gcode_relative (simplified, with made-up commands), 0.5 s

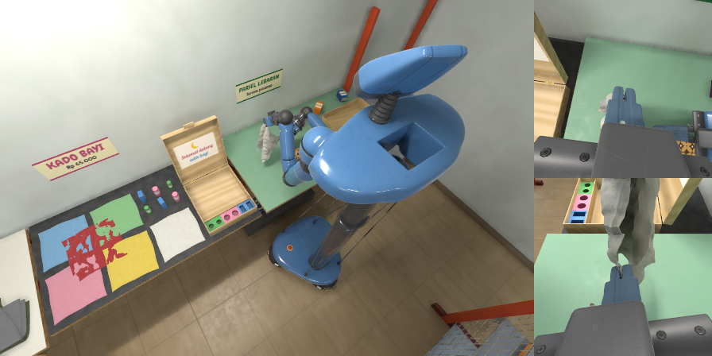R 534 16 1079, -5 86 -52, 98 13 13, 2. L 561 121 1253, 70 2 -71, -2 -100 -4, 2. Base. Camera -315 749 2323, 43 -33 -84, -54 -84 5

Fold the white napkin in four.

T1 G91 G1 X-8.7 Y-10.8 Z24.1 A-11.0 B-8.1 C-6.0 S0.0
T2 G91 G1 X-7.8 Y24.7 Z-9.5 A-13.2 B2.5 C14.7 S0.0
